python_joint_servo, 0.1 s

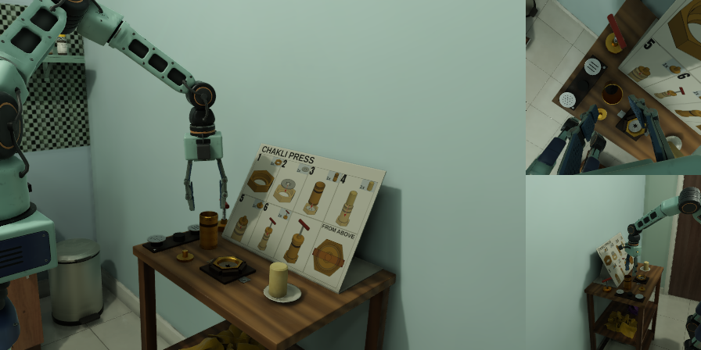R joints -46 51 -52 99 50 51 102, 552 80 138, 7 -1 -100, 78 -62 6, 68. Torso joints 417. Base. Camera -136 -780 501, 70 67 -25, 70 -72 4
arm.servo_j([-0.796, 0.890, -0.900, 1.736, 0.868, 0.886, 1.775])
arm.gripper.move(0.068)
torso.move(0.417)
base.move(0.000, 0.000, 0.000)

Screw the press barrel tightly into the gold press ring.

arm.servo_j([-0.755, 0.927, -0.865, 1.647, 0.838, 0.956, 1.738])
